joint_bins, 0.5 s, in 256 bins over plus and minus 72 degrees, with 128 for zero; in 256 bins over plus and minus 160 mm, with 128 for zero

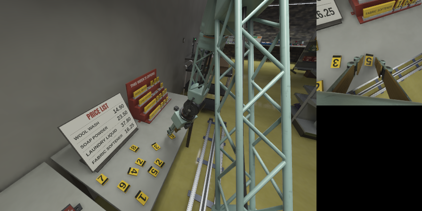R joints 24 28 140 128 17 -158, 621 -179 65, 44 5 -90, 13 -99 0, 48. Torso joints 38. Base. Head -23 32. Camera 63 175 689, 78 -33 -53, -39 -92 0

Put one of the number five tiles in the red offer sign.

128 130 129 136 130 121 69 128 128 128 128 128 128
